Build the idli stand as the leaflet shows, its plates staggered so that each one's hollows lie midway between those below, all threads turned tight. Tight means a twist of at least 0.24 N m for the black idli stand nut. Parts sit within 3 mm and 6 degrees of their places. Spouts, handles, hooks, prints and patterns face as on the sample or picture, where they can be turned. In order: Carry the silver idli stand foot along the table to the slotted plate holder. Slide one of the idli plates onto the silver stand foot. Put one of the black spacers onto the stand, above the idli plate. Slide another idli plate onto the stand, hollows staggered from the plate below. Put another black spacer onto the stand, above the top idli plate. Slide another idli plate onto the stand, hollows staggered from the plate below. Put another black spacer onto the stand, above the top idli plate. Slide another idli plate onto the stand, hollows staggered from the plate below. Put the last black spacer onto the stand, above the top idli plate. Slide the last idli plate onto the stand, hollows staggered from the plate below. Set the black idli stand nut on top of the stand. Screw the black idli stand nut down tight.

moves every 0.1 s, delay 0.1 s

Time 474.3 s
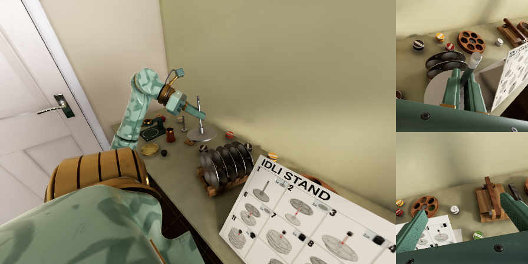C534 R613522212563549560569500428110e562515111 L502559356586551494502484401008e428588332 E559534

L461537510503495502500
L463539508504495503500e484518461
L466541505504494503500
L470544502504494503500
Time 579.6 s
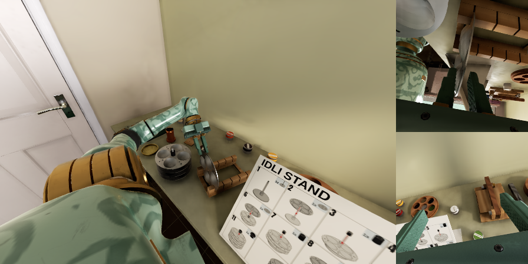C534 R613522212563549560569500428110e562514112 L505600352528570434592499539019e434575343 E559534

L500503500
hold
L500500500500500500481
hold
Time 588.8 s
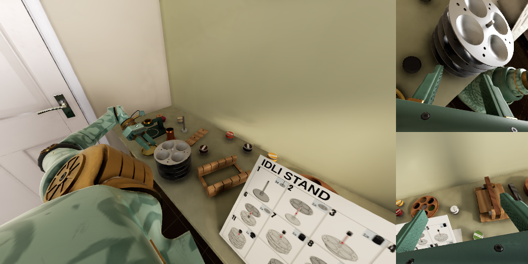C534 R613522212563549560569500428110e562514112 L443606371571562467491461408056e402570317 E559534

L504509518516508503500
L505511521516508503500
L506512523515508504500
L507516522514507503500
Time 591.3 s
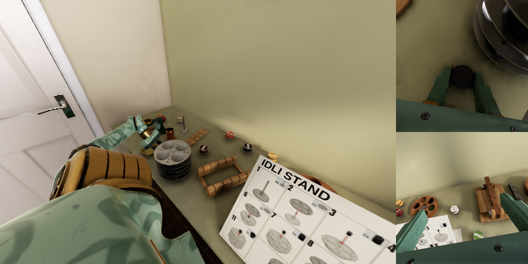C534 R613522212563549560569500428110e562514112 L452631387559579483472500404033e411577325 E559534

L500499500500500500490
L500493500500500500490
L500485500
L499472499
L499461499500499500500
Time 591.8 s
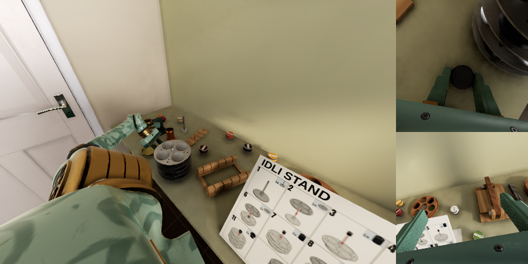C534 R613522212563549560569500428110e562514111 L452628387559579483472500404033e410576325 E559534

L498453499500496500500
L498449498500494500500e491491494
L503449491499492500500
L509452484499491499500
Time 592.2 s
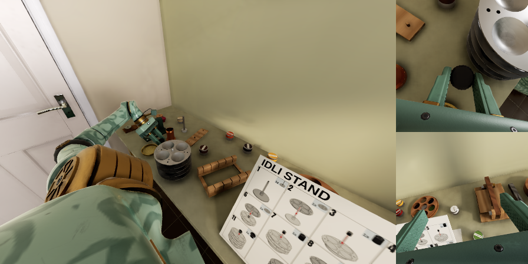C534 R613522212563549560569500428110e562514112 L451608387559580487478501403033e406570323 E559534

L516460475500492499500
L523469467499492499500
L529478463499494499500
L532486462499496499500e503521487
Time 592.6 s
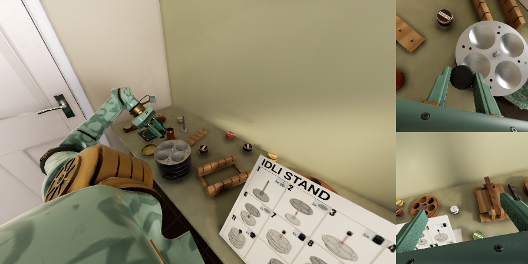C534 R613522212563549560569500428110e562514112 L458590376560580495491501400033e402573316 E559534

L529494465500497499500
L524501472
L514508484
L505512494499500500500
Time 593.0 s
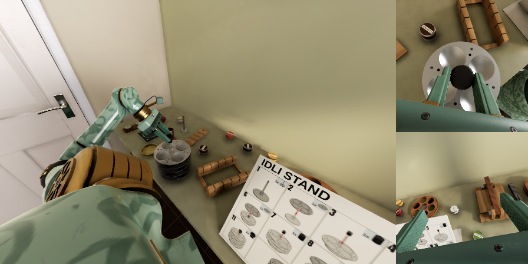C534 R613522212563549560569500428110e562514112 L469587363561580499496501400033e403581310 E559534

L500508499
L500503500
hold
hold
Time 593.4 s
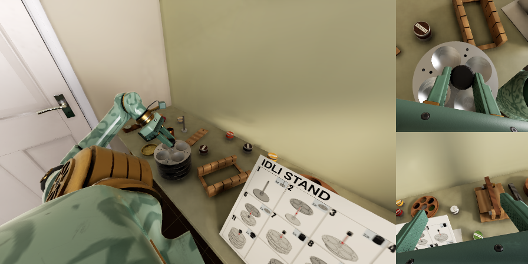C534 R613522212563549560569500428110e562514112 L471590360561579498496500400033e404582309 E559534

hold
L499501500
L499503501
L500505501
L500505501
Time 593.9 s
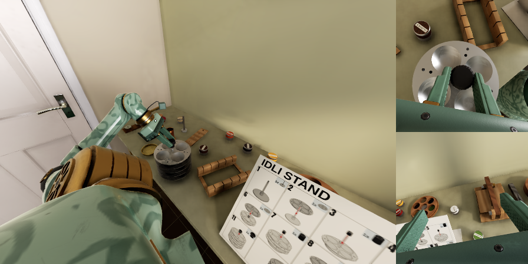C534 R613522212563549560569500428110e562514112 L471591360561579498496500400033e404583309 E559534

L500505501
L499505501
L499505501
L500505500
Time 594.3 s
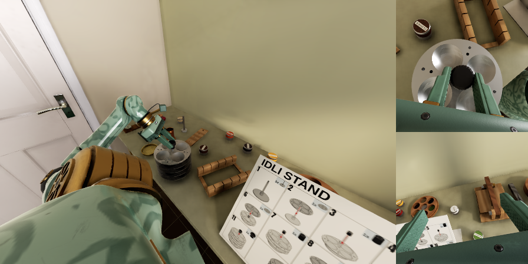C534 R613522212563549560569500428110e562514112 L471594361561579498496500400033e404583308 E559534

L500500500
hold
hold
hold
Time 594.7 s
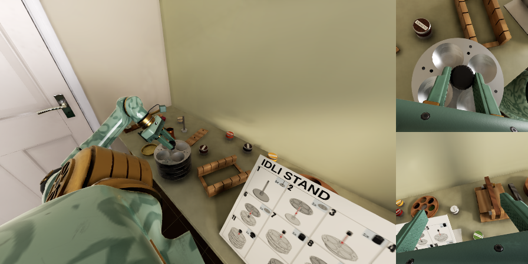C534 R613522212563549560569500428110e562514112 L471594361561579498496500400033e404583308 E559534

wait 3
L500499499
L500498499
L500500499
L500503499
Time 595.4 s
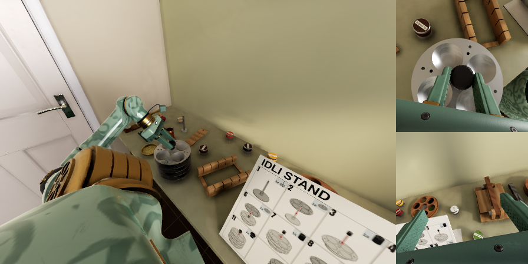C534 R613522212563549560569500428110e562514112 L471594361561579498496500400033e404583308 E559534

L500504500
L500505500
L500505501
L500504501
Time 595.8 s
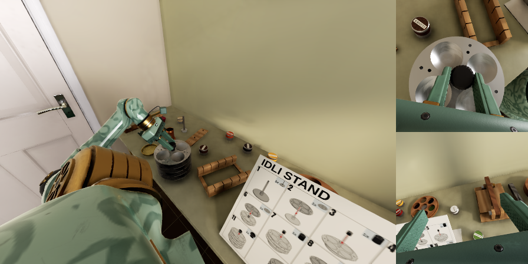C534 R613522212563549560569500428110e562514112 L471596361561579498496500400033e404584307 E559534

L500499500
hold
hold
hold
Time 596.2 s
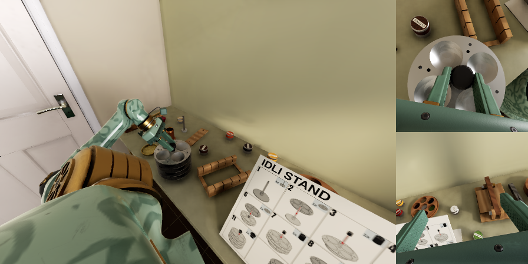C534 R613522212563549560569500428110e562514111 L471597360561579498496500400033e404584306 E559534

hold
hold
L499500501500500500514
hold
